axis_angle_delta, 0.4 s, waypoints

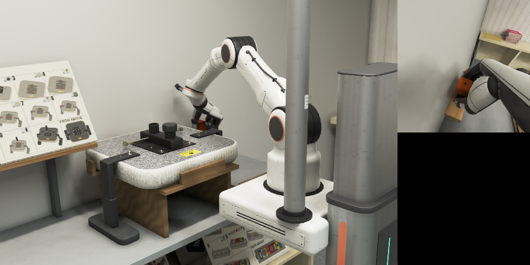R 833 -338 178, 40 0 -92, -1 -100 0, 35, tips 21 38 176, 33 94 178, 8 95 178, -14 57 87, -30 57 79. Base. Camera -692 1026 748, 72 -64 -27, -67 -74 -3

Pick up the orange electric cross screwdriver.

position: 0.0 0.0 0.7; gripper: 2.0; thumb: 0.4 3.9 -1.4; index: -0.2 -2.1 -0.6; middle: -0.1 -1.9 -0.7; ring: 0.0 0.1 -0.6; little: -0.1 0.2 -0.5
base: 0.0 0.0 0.0
